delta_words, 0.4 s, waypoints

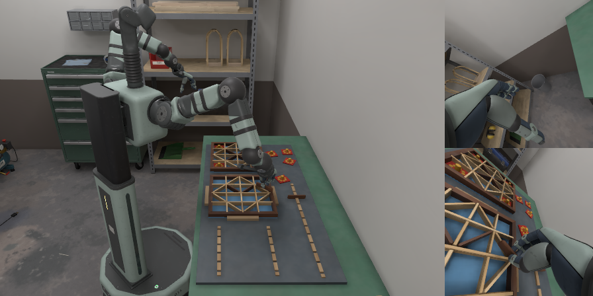R 177 759 1064, -3 100 6, 50 -4 87, 3, tips 13 33 103, 19 48 105, 5 48 104, -8 36 48. L -187 582 1725, 0 100 0, -70 0 -71, 81, tips 13 10 103, 18 -89 104, 3 -89 105, -11 -90 102. Base. Camera 834, 0 48 88, 100 -1 0

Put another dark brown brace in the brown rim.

R left 57 down 6 near 19 tipaway 1 cw 13 tipleft 2 close 3t501504499i500498499m501499500r500499501 L right 0 tipaway 0 B500500500
